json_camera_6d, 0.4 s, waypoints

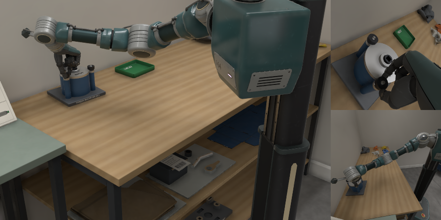R -364 -135 1620, 1 89 45, 40 -42 82, 8, tips 11 32 123, 18 65 125, 7 45 63, -10 43 55, -22 42 51. Base. Camera 731, 1 -89 -45
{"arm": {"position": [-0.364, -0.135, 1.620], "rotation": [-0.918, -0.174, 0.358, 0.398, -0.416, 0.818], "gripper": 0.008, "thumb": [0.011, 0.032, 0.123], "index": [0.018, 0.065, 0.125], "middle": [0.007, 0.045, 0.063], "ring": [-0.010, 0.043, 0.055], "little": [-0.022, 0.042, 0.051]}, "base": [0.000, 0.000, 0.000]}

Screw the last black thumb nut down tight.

{"arm": {"position": [-0.365, -0.136, 1.620], "rotation": [-0.790, -0.274, 0.549, 0.613, -0.357, 0.704], "gripper": 0.000, "thumb": [0.023, 0.061, 0.111], "index": [0.020, 0.035, 0.112], "middle": [0.007, 0.044, 0.063], "ring": [-0.010, 0.043, 0.055], "little": [-0.021, 0.041, 0.051]}, "base": [0.000, 0.000, -0.001]}
